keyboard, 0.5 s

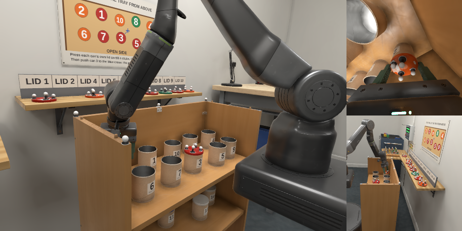R -174 297 647, -7 96 26, -97 -1 -24, 75. Base. Camera 390, 1 22 98, 100 -4 0

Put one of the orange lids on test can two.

> r9 z11
